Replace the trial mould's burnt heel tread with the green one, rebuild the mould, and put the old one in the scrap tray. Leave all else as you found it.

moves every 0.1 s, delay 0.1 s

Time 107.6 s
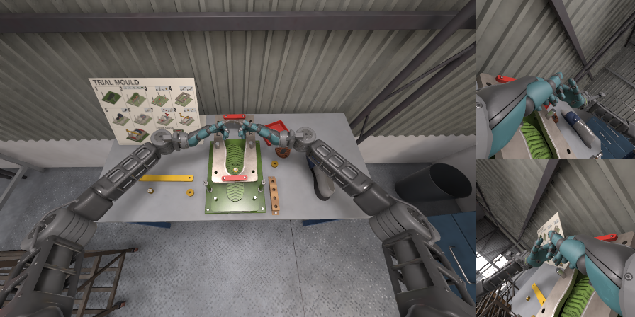C563 R504629330414523454451490587000t565596579i523581606m505587614r487579606e604614255 L487629329587522456453510412000t564404579i523420605m504415611r487422606e388613251 E500563

R500503499500501500500i500493495m500491493r500493495 L500503500i500506496m500507495r500506495
R500509499t499500500i499492495m500491494r500492494 L500509500500499500500t499500500i500507495m500508495r501508495
R500513499500501500500t497501500i499491495m500491495r501491494 L500513499t497499500i500508495m500509495r501508495
R500515499t496502499i499492495m500491495r501492496 L500515499t496498500i499508496m500509495r501508496e507512495
R501516500t495502499i500491494m500490494r501492495 L500516500t495498500i499509494m500510494r500508495e509514495
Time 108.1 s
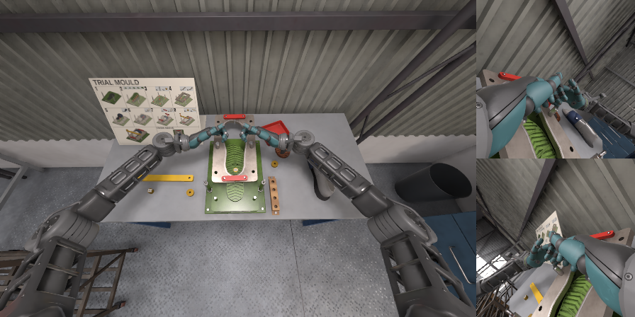C563 R504633330413523456453490587000t563596580i522572600m505575605r487570600e604616254 L487633329587522457454510412000t563404579i523427599m504424606r488430600e389615251 E500563

R501518499t495503499i500492494m500491494r500493495 L500518499t495498499i500508494m501509494r500508495
R500519499t504498501i500500501m500500501r500499500 L500519500t504502501i500501501m500501501r500501500
R499518499 L500518500i500498503m500498503r500499502
R500515500 L500515500
R500512501t502499500 L500512500
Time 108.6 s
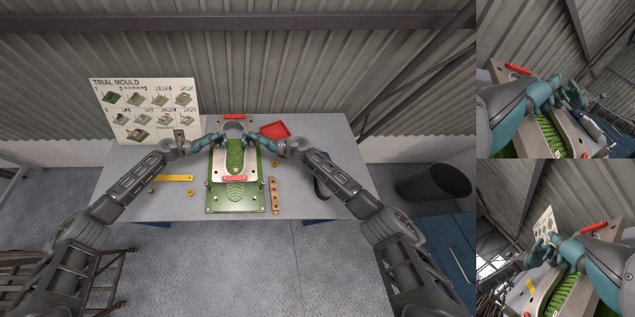C563 R504643329413522456453490587000t563596580i522567597m505569603r488565598e601620253 L487643329588522457454510412000t564404580i522433597m505431603r488436598e393621249 E500563

R500508501 L500508500
hold
R500500500
Ri500490489m500488488r500489488 Li500510489m500511487
Ri500483476m500481473r500482474 Li500517476m500519473
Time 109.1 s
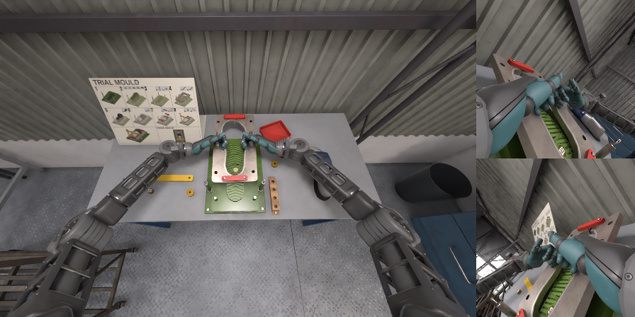C563 R504646330413523456453490587000t564596580i522567597m505570603r488565598e599621252 L487645329588522457454510412000t565405580i522433597m505431603r488435598e394622249 E500563

Ri500487484m501485482r501487483 Li500513484m501515482r500502498
Rt499500500i500499499m500499498r500499499 Lt499499500i500501498m500501498r500503498
Rt498501500i500499498m500499498r500499498 Lt497499499i500500498m500501498r500504497
Rt496502499r500499497 Li500501498m500501497r500504497
Rt495503499i500498496m500498496r500498496 Li500501497m500502497r500504496
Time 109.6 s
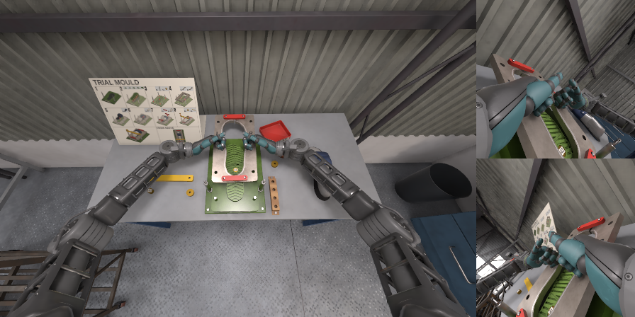C563 R504646330413523456453490587000t563596580i522553580m505554584r488550580e599621252 L487645329588522457454510412000t563403580i522446580m505446584r488439596e394622249 E500563

Rt495503499i500499497m500499497r500499498 Lt495498499i500501497m500501497r500504496
Rt495502499i500499497m500499497r500499498 Lt494497499i500501497m500501497
Lt494497499r500502498
Rt497501499i500499497m500499497r500499497 Lt496498499i500501497m500501497r500503496
Ri500499497m500499497 Li500501497m500501496r500503496
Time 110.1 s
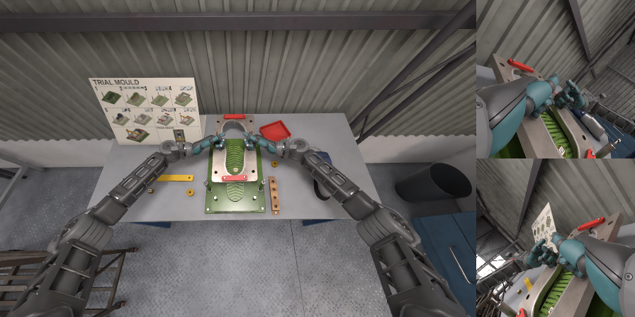C563 R504646329413523456453490587000t556599578i522551575m505552578r488548575e599621253 L487645329588522457454511412000t556401578i522448575m505449579r488443591e394622249 E500563

Rt498500500m500499497r500499498 Li500501496m500501496r500504495
Ri500500497m500499497r500499497 Li500501496m500501495r500504495
Rt499500500i500500497m500499497 Li500500496m500501495r501504494
Rm500499497r500499497 Lt499500500i500500495m500501494r500503494
Ri500500497m500500497r500499497 Lm500500495r500503495
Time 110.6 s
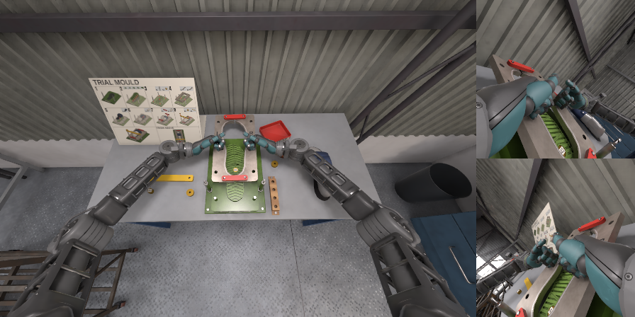C563 R504646330413522456453490587000t554600578i522551570m505550574r488547572e599621253 L487645329588523457454511412000t555400578i522449569m505451573r488449583e394622249 E500563

Ri500500497m500500497 Lt498499500i500500496m500500495r500502496
Rm500500497r500500497 Lt497499499i501500497m500500496r500502496
Ri500500497m500500497r500500497 Lt499500500m500500498
Ri500500497m500500496r500500496 Li500500498m500500497r500501496
Ri501500497m500500496 Li500500498m500500497r500501496
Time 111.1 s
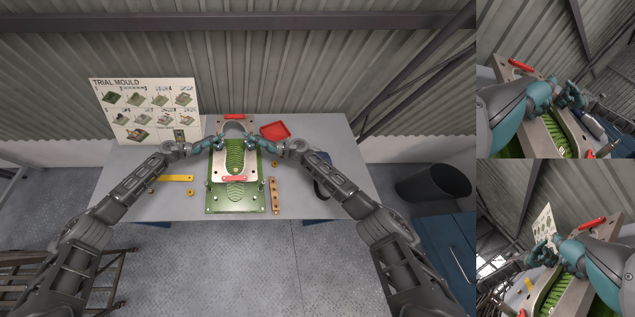C563 R504646329413522455452490587000t554600578i522551566m505549570r488546569e599621253 L487645329588522457454510412000t552399577i523449564m505451568r488452578e395622249 E500563

Ri501501497m500500495r500500496 Lt501500500i500499497m500499496r500501495
Ri501501496m500501494r499500495 Lt501500500i500499497m500499496r500501495
Ri500501495m500501494 Li500499497m500499496r500501495
Rm500501495r500500495 Li500499495m500499495r500501495
Ri500501495m500501495r500500495 Lm500499495r500501495
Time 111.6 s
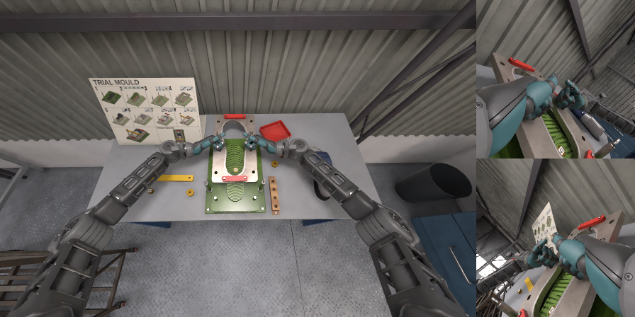C563 R504646329413522455452490587000t554600578i523550562m505548564r488546566e599622253 L487645329587522457454510412000t554400578i523450562m505451565r488454572e395622249 E500563

Ri500501495m500501495 Li501499495m500499495r500501495
Rm500502495r500500495 Li501499495m500499495r500501495
Ri500502495m500502495 Lm500498495r500500495
Rm500502495r500501495 Li500498496m500498495r500500495
Rm500502495r500501495 Lm500498495r500500495
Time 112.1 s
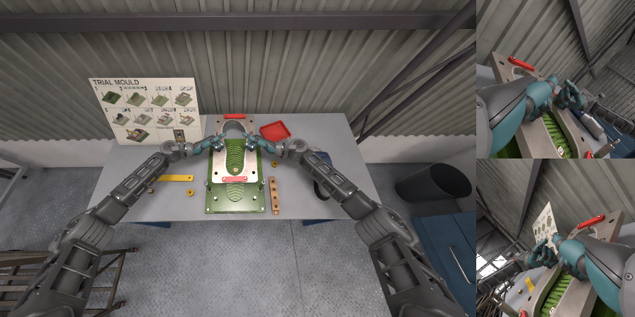C563 R503646329414522455452490587000t554600578i523547557m505547560r488545563e598622253 L488645328587522456454510412000t554400578i523452558m505453561r488456567e395622249 E500563

Rm500502495 L496500501501499501500m500498495r500500495
Rm500502495r500501495 Lm500498495r500500495
R504499502501502499500m500502495 Lm500498495r500500495
R505499502r500501495 Lm500498495r500500495
Rm500502495 Lr500500495
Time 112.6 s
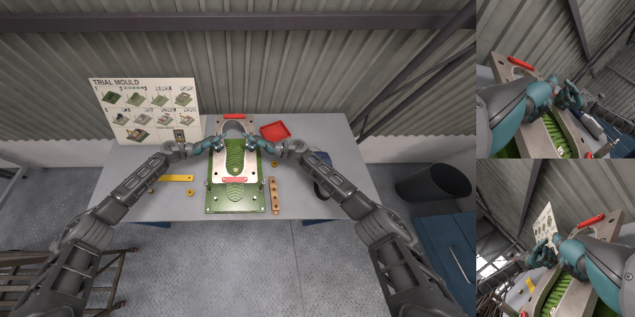C563 R503646329413521455452490587000t554600578i523547556m505545557r488544561e598622253 L488646328587522456453511412000t554400578i523453557m505454558r488457564e395622249 E500563

Rr500501495 L495499502m500498495r500499495
R506498504501501498500 L494498503r500499495
R507497505501500498500 L493498505r500499495
R509496506r500501495 L491497506m500497495r500499495
R509496507 L491496507r500499495
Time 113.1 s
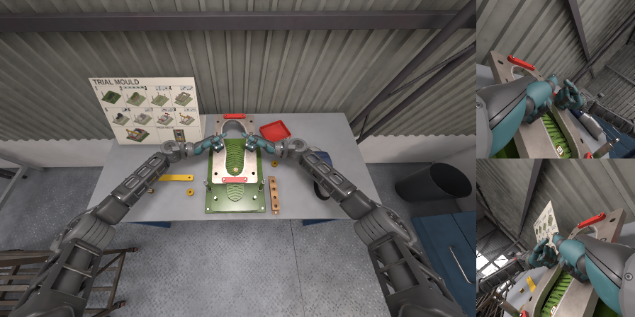C563 R503646329414521453451490586000t554600578i523547556m505545555r488543559e598622253 L488645328587521456453511412000t554400578i523453557m505455556r488457562e395622250 E500563

R510495508 L490495507
R511493509 L489494507r500499495
R511490509501503498500 L489490508501498502500
R511486509500503498500e512488502 L489486509500498502500r500499495
R511482511496503498500e512488503 L489482510496497502500
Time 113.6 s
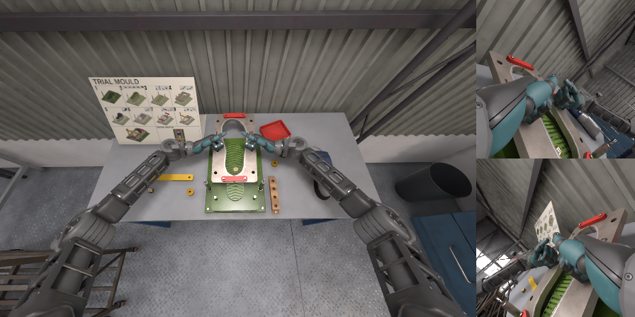C563 R503644329414520452450491586000t554600578i523547556m505545555r488543559e597621254 L488644329587520454452509413000t554400578i523453557m505455556r488458561e396622251 E500563

R511480513492503497500e510490502 L489480512492497502500r500499495
R510484512494503497500e508493501 L489483511493497502500
R510490510498503497500e508494499
Rm500503497 Lr500499495
hold
